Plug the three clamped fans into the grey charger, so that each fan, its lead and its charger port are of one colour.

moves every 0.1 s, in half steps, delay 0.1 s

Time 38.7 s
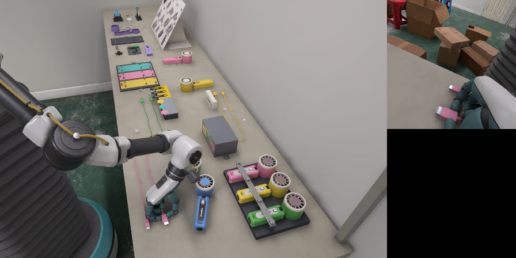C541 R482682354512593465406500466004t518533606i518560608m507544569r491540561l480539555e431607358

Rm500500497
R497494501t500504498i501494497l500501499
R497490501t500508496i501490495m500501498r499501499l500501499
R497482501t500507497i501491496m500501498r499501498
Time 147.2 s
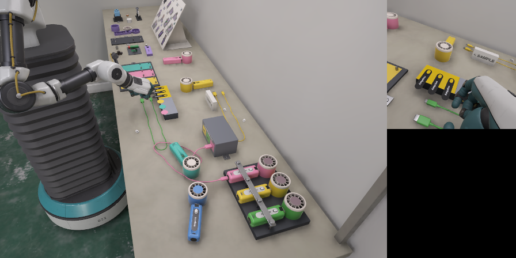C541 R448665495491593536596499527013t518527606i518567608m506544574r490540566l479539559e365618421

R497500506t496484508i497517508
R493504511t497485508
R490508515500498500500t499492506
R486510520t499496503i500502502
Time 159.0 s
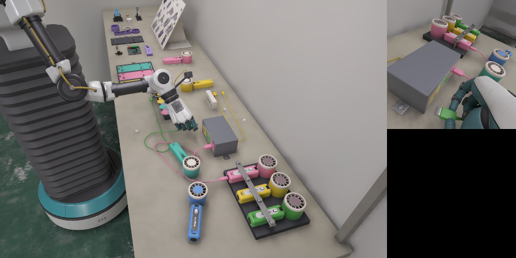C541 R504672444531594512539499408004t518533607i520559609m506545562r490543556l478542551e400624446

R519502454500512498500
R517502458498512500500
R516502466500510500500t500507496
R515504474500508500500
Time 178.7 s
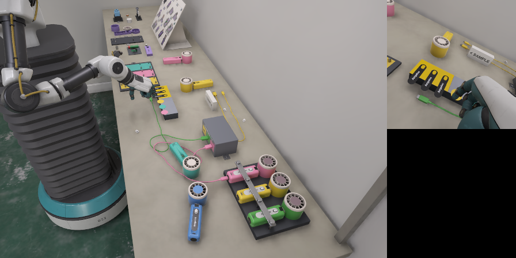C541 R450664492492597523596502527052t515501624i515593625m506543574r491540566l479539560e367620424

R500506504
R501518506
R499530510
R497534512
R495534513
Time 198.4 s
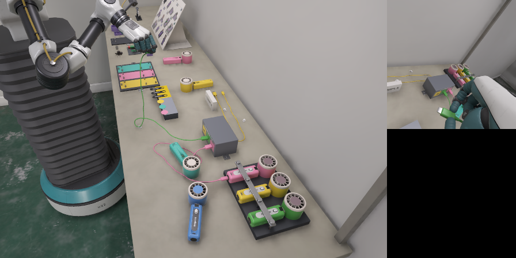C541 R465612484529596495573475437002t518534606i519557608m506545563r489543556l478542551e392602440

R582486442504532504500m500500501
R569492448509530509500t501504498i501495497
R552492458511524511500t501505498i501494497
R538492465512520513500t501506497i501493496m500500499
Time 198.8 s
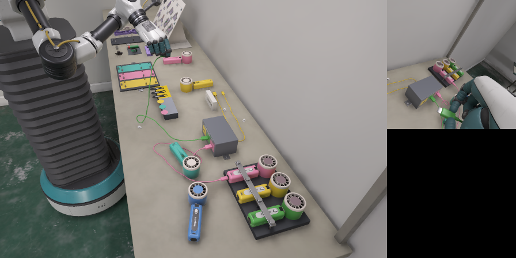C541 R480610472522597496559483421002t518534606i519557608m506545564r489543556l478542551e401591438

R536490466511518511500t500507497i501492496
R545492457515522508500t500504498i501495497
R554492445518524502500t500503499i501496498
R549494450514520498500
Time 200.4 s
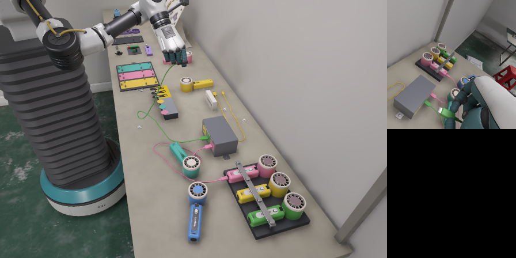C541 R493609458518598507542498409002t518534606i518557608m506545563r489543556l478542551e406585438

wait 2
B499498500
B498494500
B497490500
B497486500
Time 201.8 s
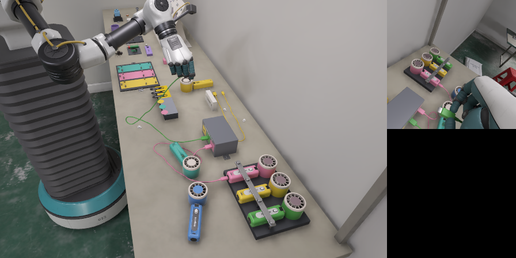C541 R500609433518598507542498409002t518534606i518557608m506545563r489543556l478542551e413585414

B490461500
B489459500
B489459500
B489458500
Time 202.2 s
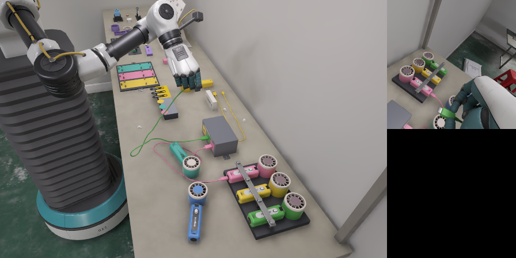C541 R505609416518598507542499409002t518534606i518557608m506545563r489543556l478542551e418585396

B488457500
B488457501
B489457501
B489457500
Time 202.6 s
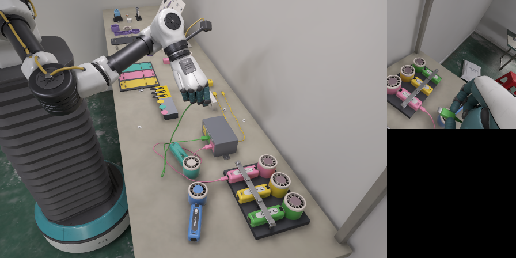C541 R511609398518598507542499409002t518534606i518557608m506545563r489543556l478542551e424585378

B488458500
B489459500
B489460500
B490462500
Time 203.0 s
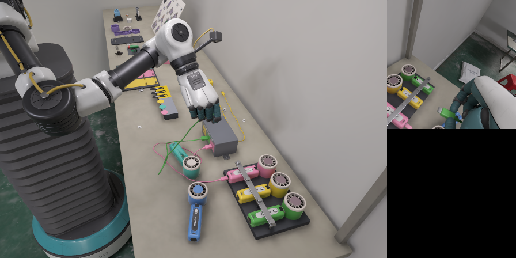C541 R516609380518598507542499409002t518534606i518557608m506545564r489543556l478542551e429585360

B490464500
R498496504 B491466500
B491469500
B492471500
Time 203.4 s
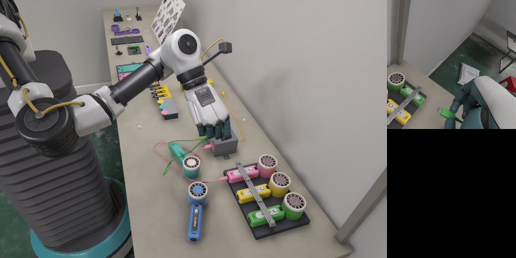C541 R520609365518598507542499409002t518534606i518557608m506545564r489543556l478542551e433585345

B493474500
B494477500
B495481500
B496484500
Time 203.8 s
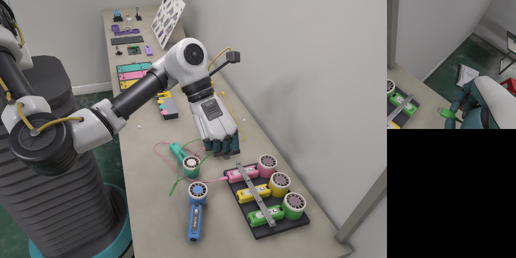C541 R523609354518598507542499409002t518534606i518557608m506545564r489543556l478542551e436585335

B497487500
B497491500
B498495500
hold
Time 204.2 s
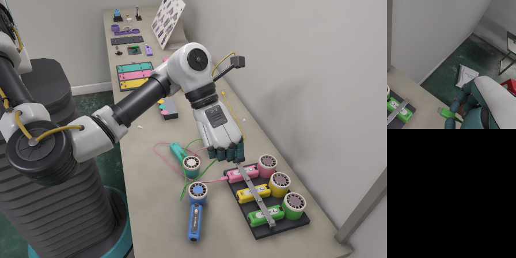C541 R524609351518598507542499409002t518534606i518557608m506545564r489543556l478542551e437585331

hold
hold
hold
hold
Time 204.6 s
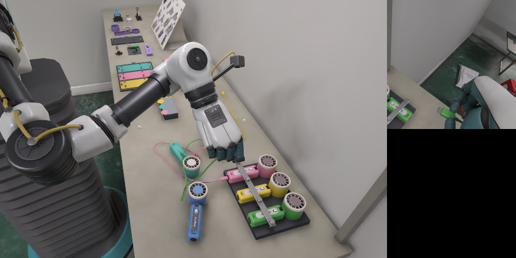C541 R524609351518598507542498409002t518534606i518557608m506545564r489543556l478542551e437585331

hold
hold
hold
hold
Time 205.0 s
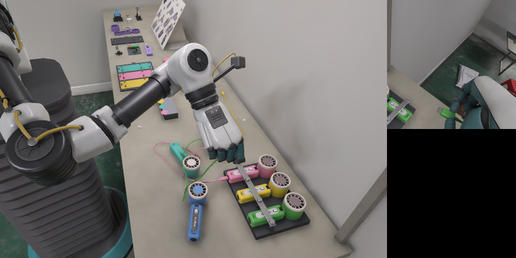C541 R524609351518598507542499409002t518534606i518557608m506545564r489543556l478542551e437585331

hold
hold
R498502480496506502500
R498514460493510507500
R496546464496510504500
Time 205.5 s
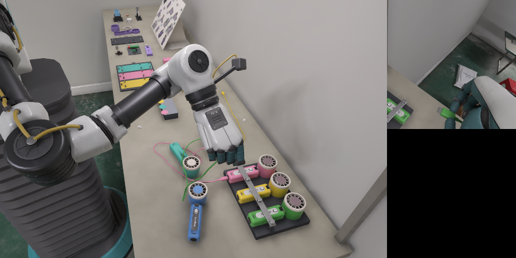C541 R524610347516599504538497408002t518534606i518557608m506545564r489543556l478542551e436584330

R496580482502506498500
R495598491505504493500
R495600492507502491500
R495602492507502491500
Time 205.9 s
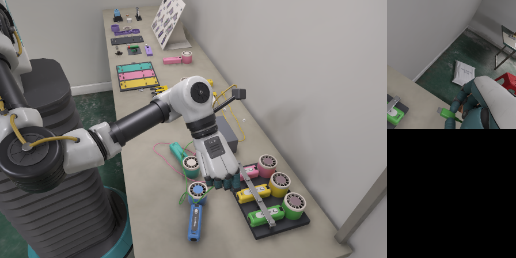C541 R523632343520598507535499406002t518534606i518557608m506545564r489543556l478542551e431588328

R495602494504504496500
R496602496502506498500t500504498i501495497
R498602498502506498500
R502596498502506496500t500503499i501496498
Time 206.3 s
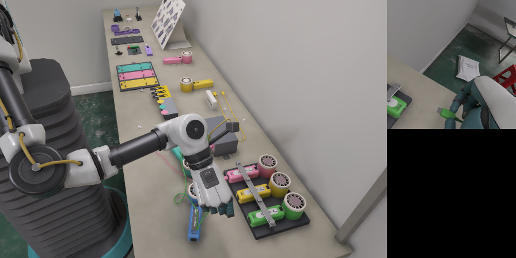C541 R523651342522597508532501405002t518534606i518557608m506545564r489543556l478542551e426606337

R506588499502506498500t500504498i501495497
R519572504500504498500t500505498i501494497m500500499
R531556509500502498500t500506497i501493496
R540542514t501507497
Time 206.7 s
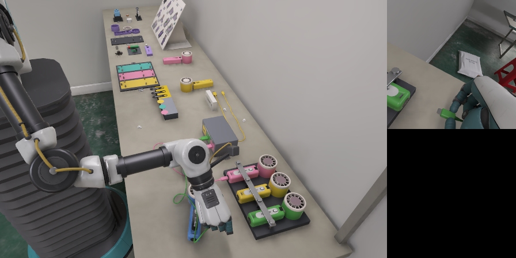C541 R527668342523597508530501404002t517534606i518557608m506545563r489543556l478542551e427617351

R540534514t501508496i502492495
R536524514i502491495
R531512511t501509496i502490495
R521504508
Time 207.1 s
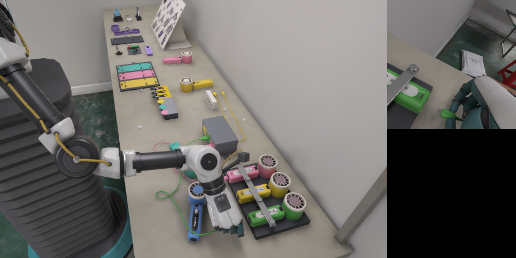C541 R535674345523597508530501404001t517534606i519557608m506545563r489543556l478542551e435618363

R513500507t501506497i501493496
Rt501504498i501495497
R500496500
Rm500500501
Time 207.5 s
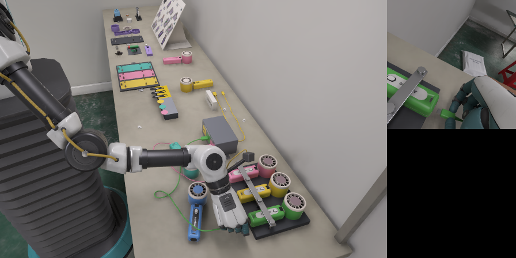C541 R537674345523597508529501404002t518534606i519557608m506545563r489543556l478542551e437618366

Ri500495497
hold
hold
hold
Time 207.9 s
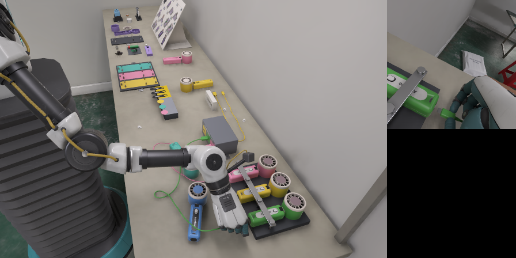C541 R537674345523597508529501404002t518534606i518557608m506545563r489543556l478542551e437618366

R496494498
hold
hold
hold
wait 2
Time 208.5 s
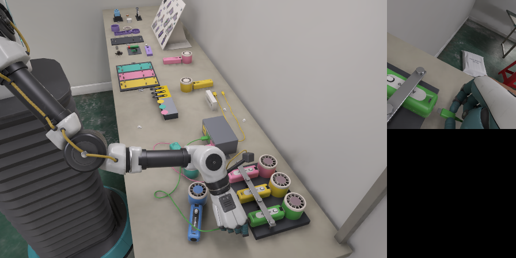C541 R537674345523597508529501404002t518534606i518557608m506545563r489543556l478542551e436618365

R498496502500504496500
R500496502499508492500
R500498502499508494500
R500496502
R500496502
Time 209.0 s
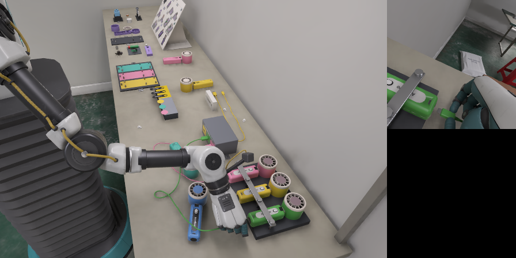C541 R537674345527596507525500403002t518534606i518557608m506545563r489543556l478542551e437618366

R502496502
R502496502
R502496504
hold
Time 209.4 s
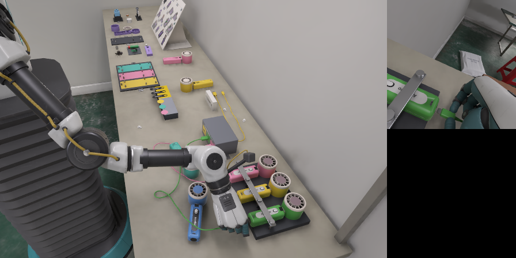C541 R538674345527596507525500403002t518534606i518557608m506545563r489543556l478542551e438618367

R502494504
R502494502
hold
Ri501494497
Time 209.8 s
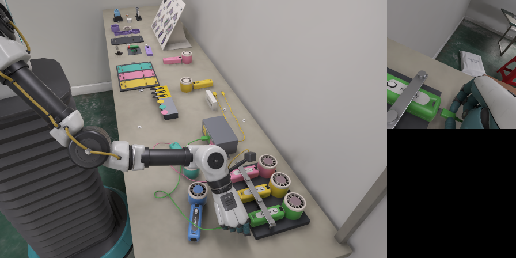C541 R539674345527596507525500403002t518534606i518557608m506545563r489543556l478542551e438617368

Rt500504499i501495497
hold
hold
R500496502t501507497i502492496m500500501r500499501l501499501
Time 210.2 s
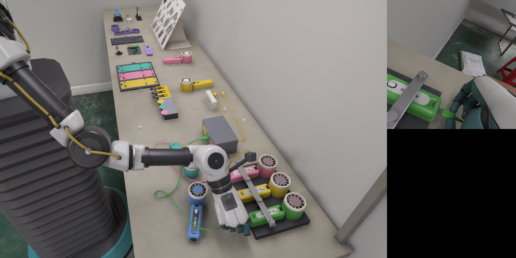C541 R539674345527596507525500403002t517534606i518557608m506545563r489543556l478542551e438617368

R502496504t501510495i502489494
Rt502512494i503488493m500500499
R503496506t503514493i503486491m500500499r500501499l500501500
Rt503516491i504484489l500501499
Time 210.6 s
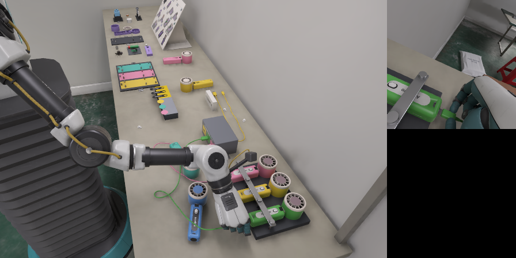C541 R539674346527596507525500403002t517534606i518557608m506545563r490542557l478541552e439617369

Rt503518490i504482488
Rt504521488i505480486
Rt504523486i505479484
hold
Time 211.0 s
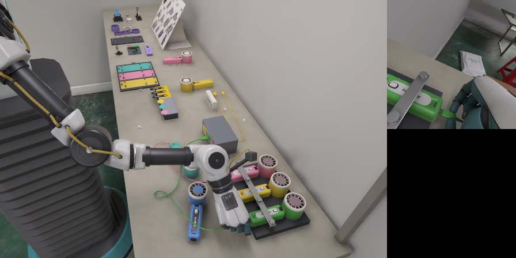C541 R539674346527596507525500403001t517534606i518557608m506545563r490543556l478542551e439617369

hold
hold
hold
hold
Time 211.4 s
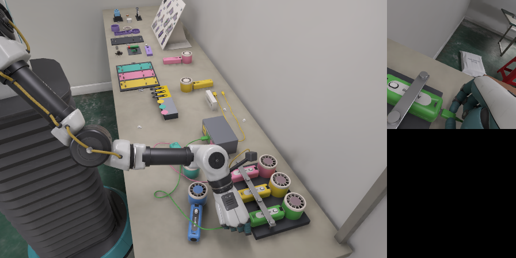C541 R539674346527596507525500403001t517535607i519557608m506545563r490543556l478542551e439617369

R500496504
R502496504
R504496504
R505496506
hold
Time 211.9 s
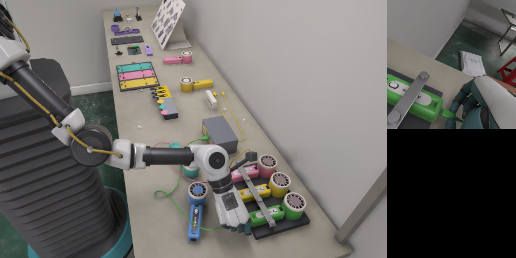C541 R539674346527596507525500403001t517535607i518557608m506545563r490543556l478542551e439617369

hold
R507496505
hold
R507494507
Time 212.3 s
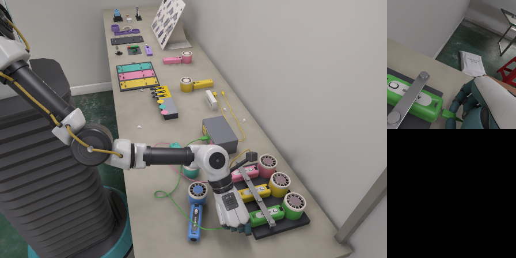C541 R540674346527596506525500403001t516535607i518557608m506545563r490543556l478542551e440617370

R509494507
hold
hold
hold
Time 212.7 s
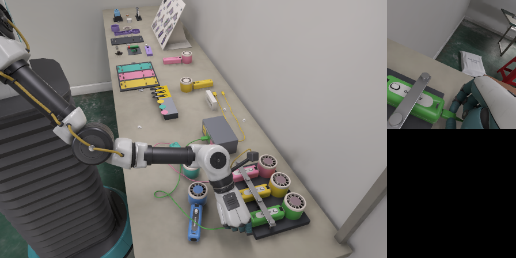C541 R540674346527596507525500403001t516535607i518557608m506545563r490543556l478542551e440616370

R505496508500502500500
R505496509
hold
hold
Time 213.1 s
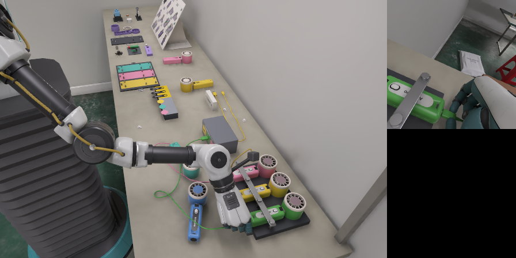C541 R540674346527596506524500403001t516535607i518557608m506545563r490543556l478542551e441616371

hold
R500496504
R496496500
hold
R496496500500502500500t504517490i504483489
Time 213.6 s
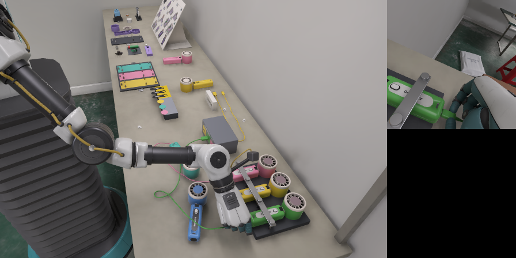C541 R540674346527596506524500403001t517535607i519557608m506545563r490543556l478542551e440617370

R498496502t501506497i501494497
Rt500499500i500501500
R498494500t500496501i500503500
R498492500t500494501i500505500
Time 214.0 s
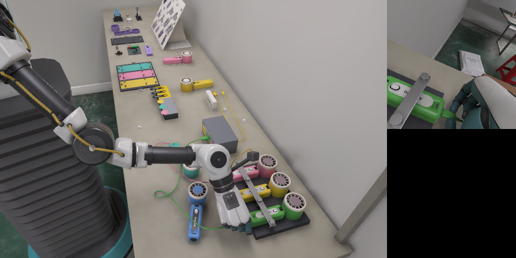C541 R540674346527596506523500403002t517534607i518558609m506545563r490543556l478542551e440616370

R496484500t500493501i499508499m500499505r500498503l501498502
R494474501t501498499i499505499m500500506r500497504l500499503
R485462496t501501499m500500506r500498506l501498506
R475454493m500500506l500499504
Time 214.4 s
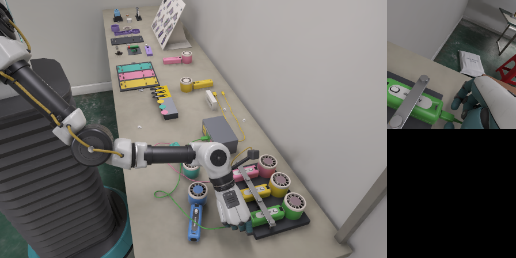C541 R539670346527596506523500403011t517529607i518565608m506544569r490540560l478540554e438617367

R471456493i500499500m500499505r500500503
R475462495r500500502l500500502
R484478498m500500502r500500502
R492490501r500500502
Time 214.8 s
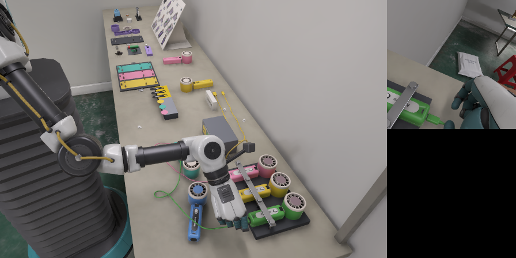C541 R535663344527596506523500403009t517530606i518564608m506543573r490540563l478539557e434617359

Rr500500502l501500502
hold
hold
R496488504500494500500t499489501i499512500
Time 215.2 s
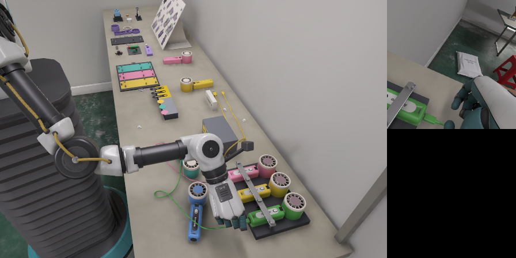C541 R534663344527596506523500403009t517530606i518564608m506544574r490540566l479539559e434616359

R493478509498488502500t497483508i497522512
R489462513498478502500t498478515i497527517
R484450522498470504500t501480515i499518514
R481446528498464504500t501487510
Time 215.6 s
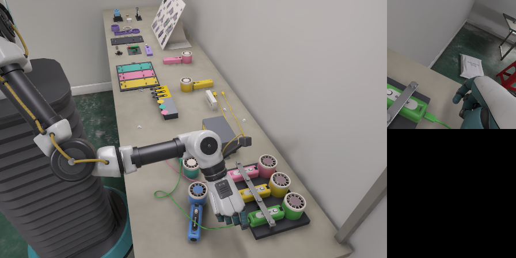C541 R533658346525596508534499406041t515511618i514590622m506544574r490540566l479539559e431615352

R478450533498460504500t501495504
R474460539496460504500t499498501
R471470546496460504500
R468482552496460504500t499499500
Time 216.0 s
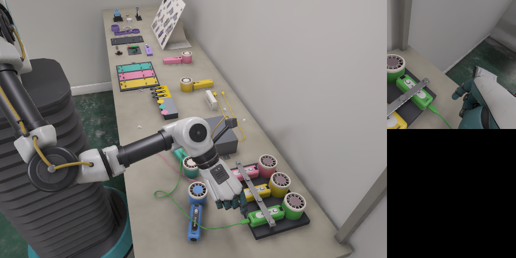C541 R527649355518597513562499421051t516502625i515593625m506544574r490540566l479539559e426609341

R464490554496460502500t499499500
R464494556496462502500
R464494556496462502500
R464496558496460504500
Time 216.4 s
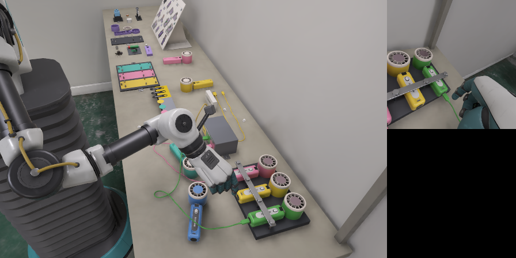C541 R521648365513598514579498439052t515501625i515593625m506544574r490540566l479539559e422606335

R462496559494460505500
R464494558496460502500
R464494558496462502500
R464494558496460502500
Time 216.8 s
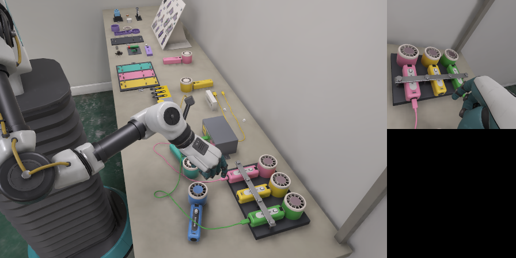C541 R513647376507599513593498464052t515501625i515593625m506544574r490540566l479539559e419605332

R464496558496462502500
R466496556496462502500
R468496554496464502500
R477496543496474502500
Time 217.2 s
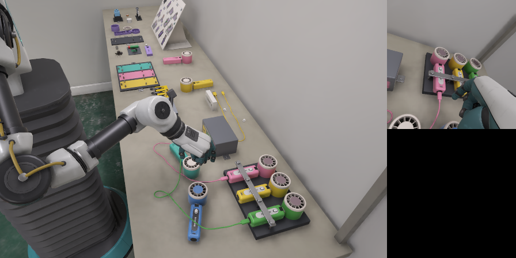C541 R506647388502599511600499491052t515501625i515593625m506544574r490540566l479539559e417608334

R483496528498484502500
R492498515
R496498504500496500500
R500498502
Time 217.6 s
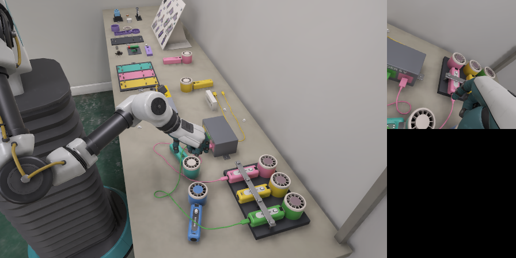C541 R503647393500599510600500501052t515501625i515593625m506544574r490540566l479539559e416610336

hold
hold
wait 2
R500500504
hold
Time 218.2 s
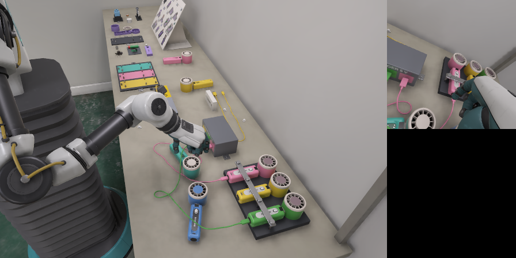C541 R503646393500599510600500502052t515501625i515593625m506544574r490540566l479539559e416611336

hold
hold
R501506506t500502500i500496500
R499516510t500508501i500490501m500500498r500500499l500500499
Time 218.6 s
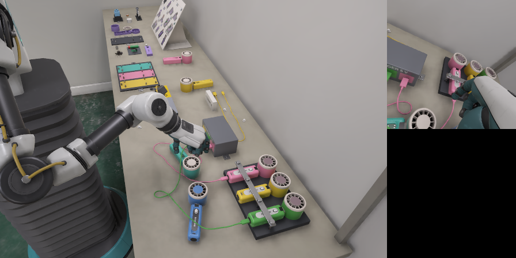C541 R503647393500599510600500502052t515501625i515592625m506544574r490540566l479539559e416612337

R500532516t500503500i500496500m499500500r500500501l500499500
R498546522t500500499i500502500m500500501
R499556526m500500501r500500501l500500501
R499558524t500498500
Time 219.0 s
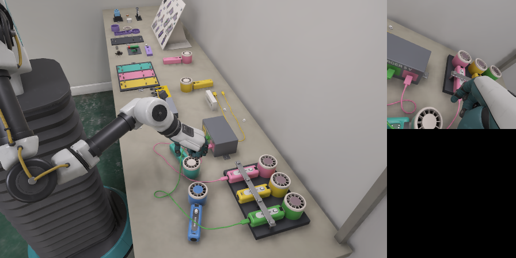C541 R503655396500599510600500502047t515504624i515589625m506544574r490540566l479539560e411623349

R498550516
R499542508
R500534502
R498528500
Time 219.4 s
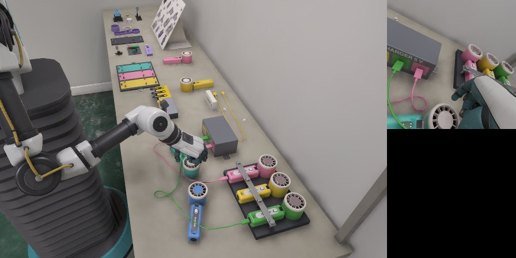C541 R503666399500599510600500502049t515503625i515590625m506544574r490540566l478539560e407628356

R498518502
R498512502t500502498i500497496
R500506502t501508493i500488483
Rt501512484i501489483
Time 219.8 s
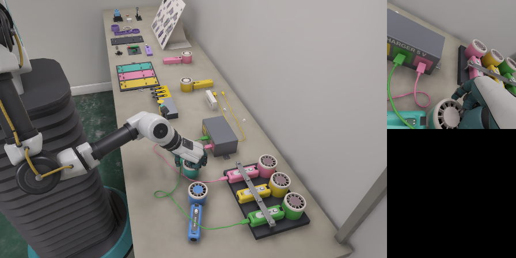C541 R503670399500599510600500502046t515504624i515588623m506544574r490540566l478539560e406629357

R498502500t501510492i500497499r500500499l501500499
Rt500506502i500499509m500500498r500500498l501500498
R498500502t499510499i501487499m500500497r500500497l501500497
Rt500513495i502484492m500500497r500500497
